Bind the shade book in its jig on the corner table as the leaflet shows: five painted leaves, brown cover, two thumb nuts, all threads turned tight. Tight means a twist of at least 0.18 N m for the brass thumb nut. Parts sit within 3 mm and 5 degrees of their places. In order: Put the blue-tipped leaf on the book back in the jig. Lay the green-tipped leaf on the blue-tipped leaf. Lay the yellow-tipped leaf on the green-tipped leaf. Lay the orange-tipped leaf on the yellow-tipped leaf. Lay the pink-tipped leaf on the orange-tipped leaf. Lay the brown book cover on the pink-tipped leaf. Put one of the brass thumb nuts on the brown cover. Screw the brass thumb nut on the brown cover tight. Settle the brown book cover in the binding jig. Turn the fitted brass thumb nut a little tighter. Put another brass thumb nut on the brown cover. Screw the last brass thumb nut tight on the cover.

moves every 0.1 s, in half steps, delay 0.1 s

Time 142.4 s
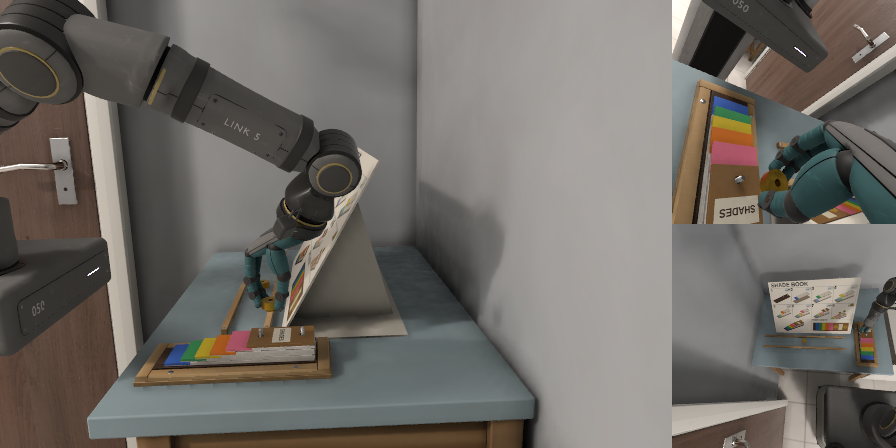C512 R472556407500600500421500561018t513522605i520553606m505554605e426477375

R484520480500498500500
R493518492
R499516496
R499514498
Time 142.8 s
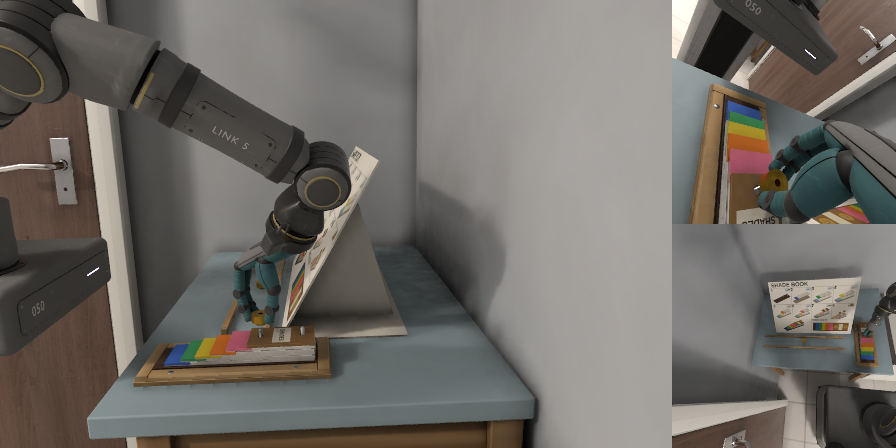C512 R470560404500600500420500561018t513522605i520553606m505554605e426477373

R500514500
R500514500
R500512500
R500508500
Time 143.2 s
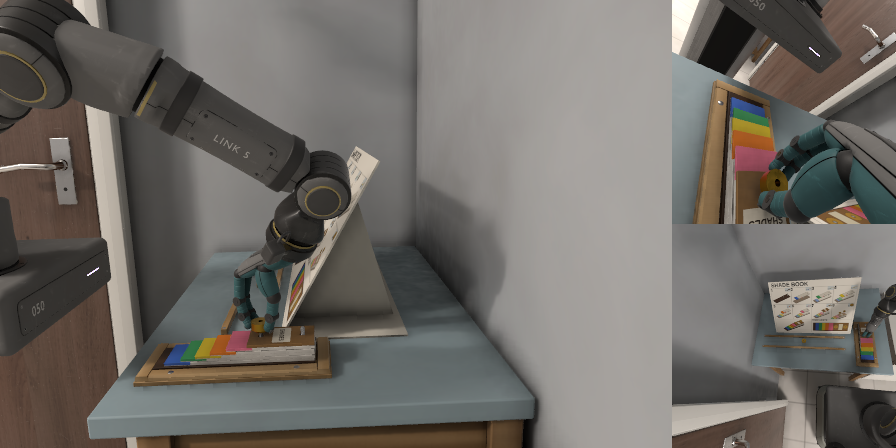C512 R470562404500600500420500561018t513522605i520553606m505554605e426478373

Rt502513496
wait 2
R500500500500544500500t502515496i499491497m500494498
R500500500500588500500
R502500499500626500500t502516496
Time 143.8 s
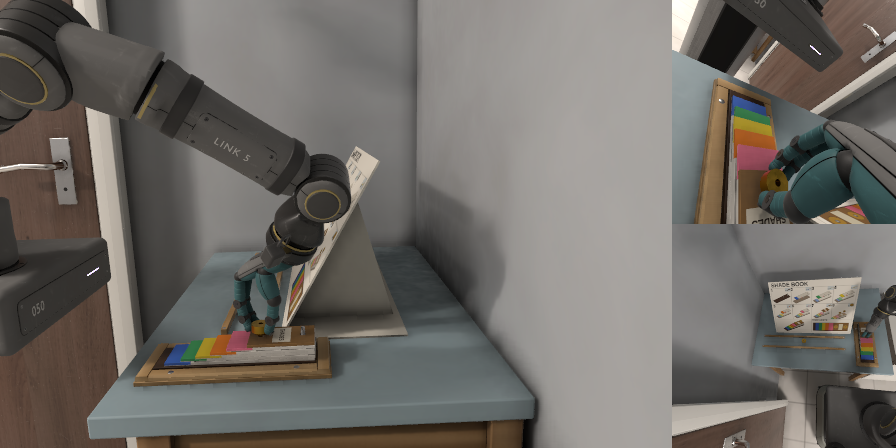C512 R470563404500600500427500569018t513522604i520553606m505554605e424477371

R502500499500636500500
R502500499500638500500
R502500499500636500500
R502500499502636499500
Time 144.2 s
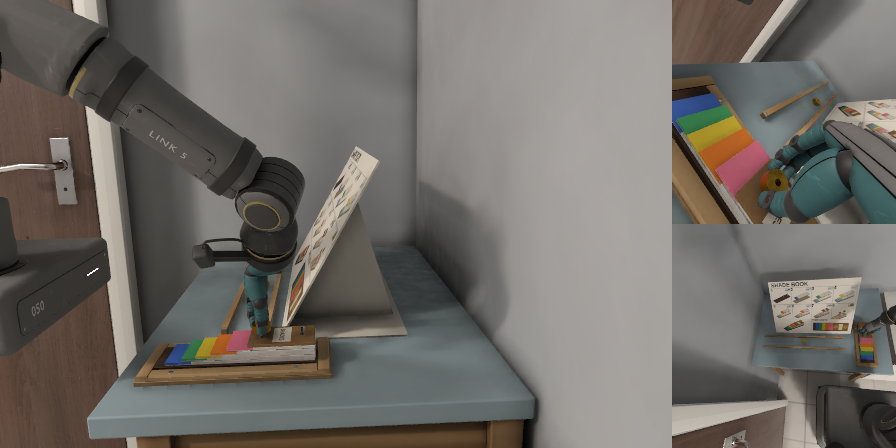C512 R470563405500600500496500600018t513523605i521552606m505554605e412467364

R501500497502636499500
R501500497502638499500
R501500497500638500500
R501500497500638500500
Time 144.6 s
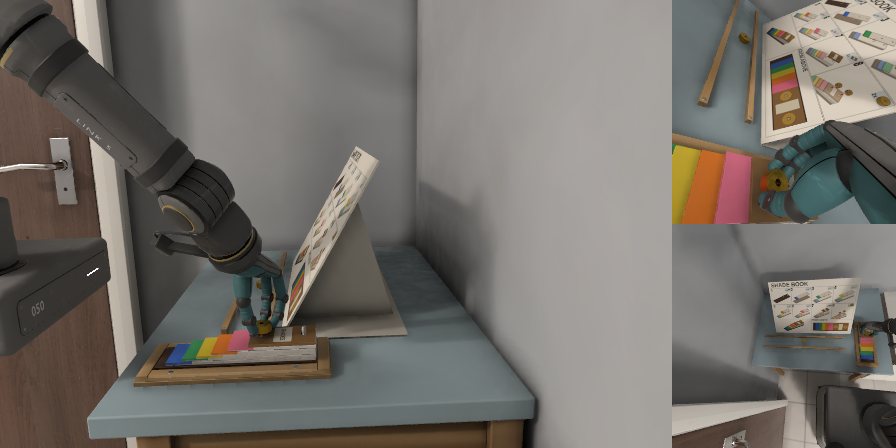C512 R471563405500600500568500573018t512523605i521552606m505554605e404458365

R501500497500636500500
R500500496500636500500e524478553
R500500496500636500500
R500500496500638500500e551508551
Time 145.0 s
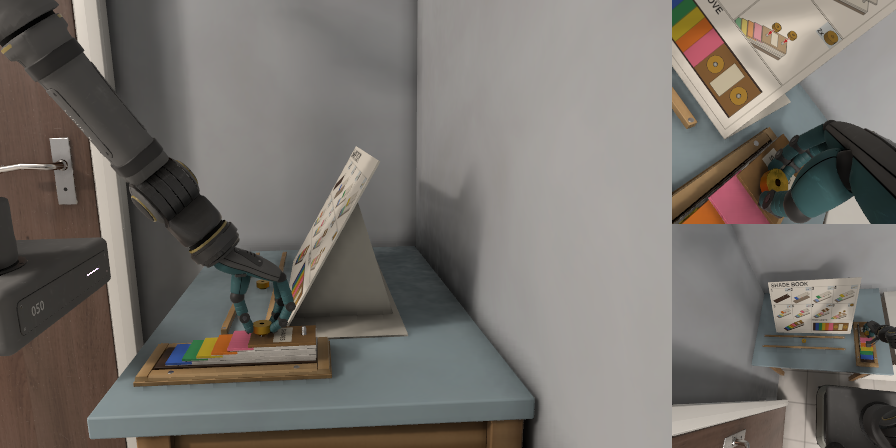C512 R471563404500600501600500503018t512523605i521552606m505554605e406454374

R499500498498638501500
R499500498498638501500t503516495
R499500498499636503500e570546538
R498500501499636503500
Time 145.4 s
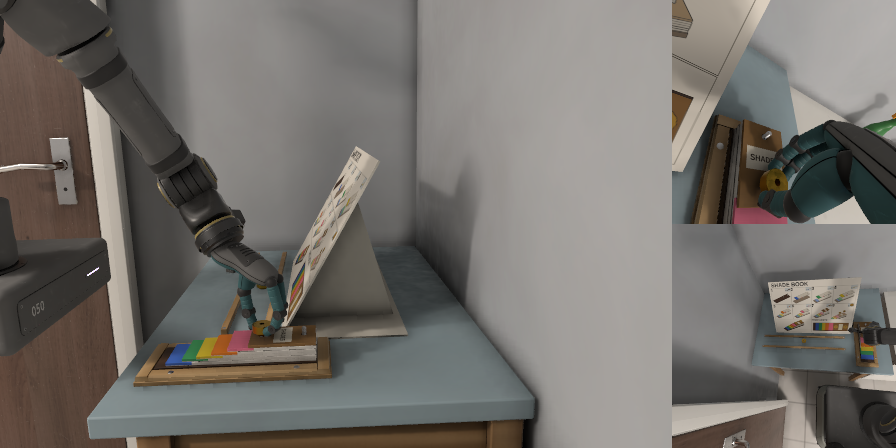C512 R471563404501600501572500431018t513523605i521552606m505553605e416458381

R498502501499628503500
R498502501498592501500
hold
R500500500500516500500
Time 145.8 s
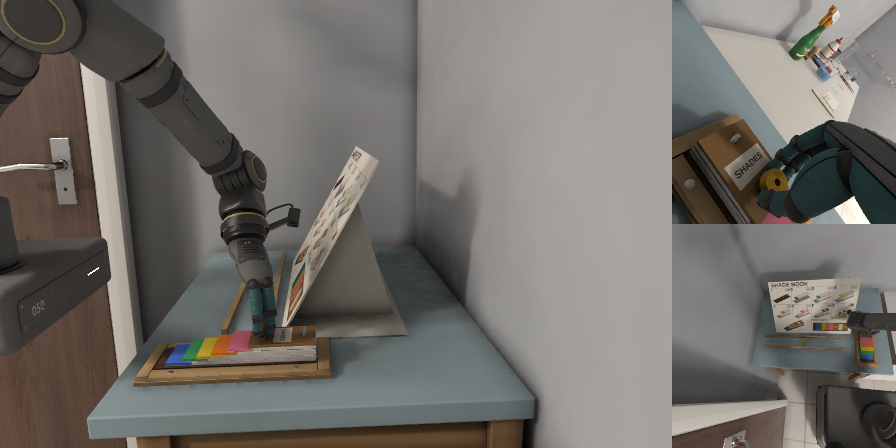C512 R471563404500600500514500401018t514523604i521553606m505553605e424465385

R500500500
hold
R500500500500498500500t502512497i498493498m500495498
R500500500500494500500t501504499i499498499m500498499
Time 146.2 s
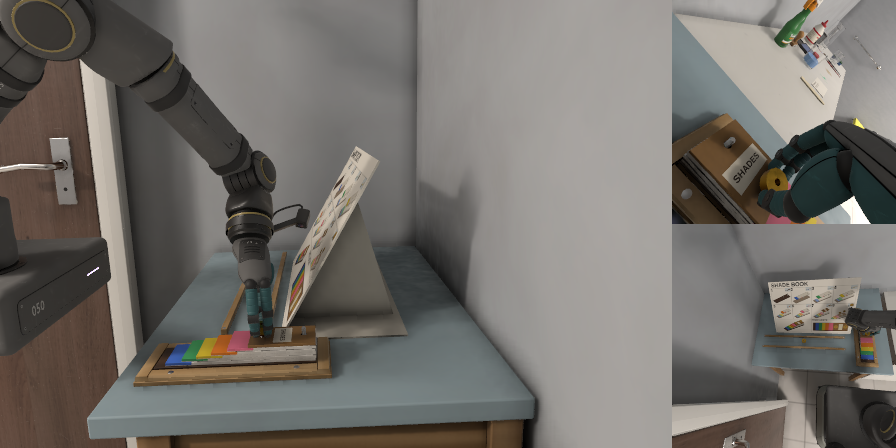C512 R471563404500600500510500401018t514523604i521553606m505554605e425465385

R500500500500482500500t500499500i500501500m500501500
R502500499500446500500t500499500i500501500m500501500e479480484
R502500499500408500500t500498500i500501500m500502500
R502498499500378500500t500498500i500502500m500502500
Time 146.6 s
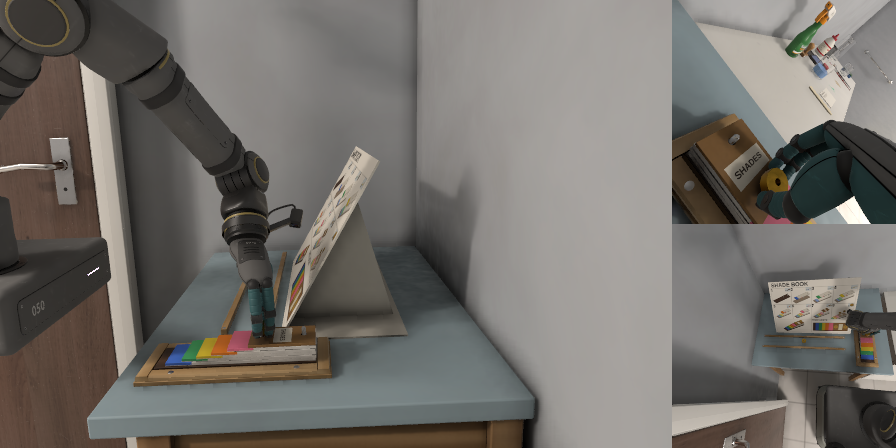C512 R471563404500600500534500406022t514521605i521554606m505555605e422463384

R500498500500368500500t499494500i500507500m500506500e435448465
R500498500500364500500t499494500i500507500
R498500501500364500500t498495500
R498500501500364500500t499500500i499502500e437478453
